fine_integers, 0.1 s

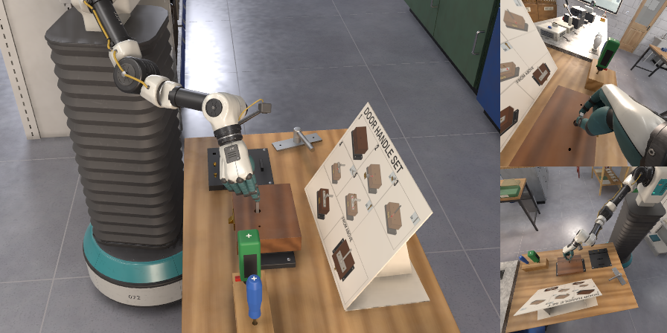R 532 -661 124, 35 1 -94, 12 -99 3, 0, tips 15 39 124, 16 57 125, 6 45 63, -10 43 56, -22 42 51. Base. Camera 671 -1725 1010, -11 79 -60, 99 13 -1
53244,-66093,12423,30741,1928,5527,0,1495,3905,12386,1598,5708,12490,649,4490,6260,-1037,4316,5564,-2208,4217,5068,0,0,0

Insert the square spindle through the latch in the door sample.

53269,-66076,10750,30732,1929,5528,23,1627,4923,12028,1788,4716,12186,644,4493,6254,-1059,4345,5554,-2167,4215,5058,7,-4,1
